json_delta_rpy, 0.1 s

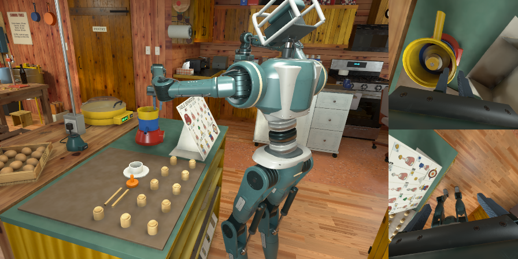R 396 -131 376, 0 0 -100, 0 -100 0, 110. L 565 336 204, 1 1 -100, -53 -85 -2, 22. Base. Camera -599 882 566, 77 -53 -36, -56 -83 3

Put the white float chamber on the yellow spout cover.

{"left": {"position": {"x": -5.6, "y": 4.8, "z": 3.5}, "rotation": {"roll": 0.1, "pitch": -0.1, "yaw": 1.4}}}
